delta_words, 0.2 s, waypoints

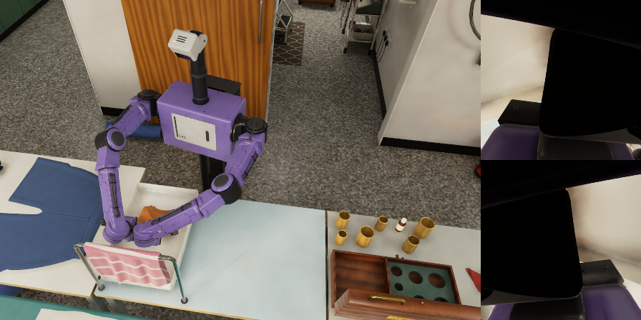R -419 1322 836, 9 81 59, -12 59 -80, 7. L -310 1322 820, 9 81 59, 12 -59 80, 8. Base. Camera 2215, 1 73 68, 100 -1 0

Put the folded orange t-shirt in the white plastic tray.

R left 2 down 40 near 15 tipaway 1 open 1 L left 3 down 40 near 15 tipaway 1 close 1 B500500500
